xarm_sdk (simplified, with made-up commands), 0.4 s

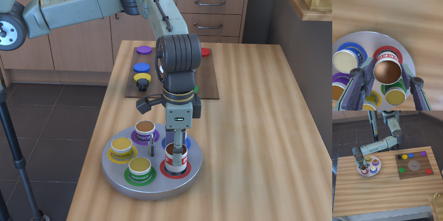R 617 -396 82, 0 0 -100, -13 -99 0, 48. Camera 478 -1016 659, 15 79 -59, 98 -17 1
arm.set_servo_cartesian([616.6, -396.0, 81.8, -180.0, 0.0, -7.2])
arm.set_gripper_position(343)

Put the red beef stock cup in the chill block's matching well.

arm.set_servo_cartesian([616.4, -396.1, 60.6, -180.0, 0.0, -7.2])
arm.set_gripper_position(316)
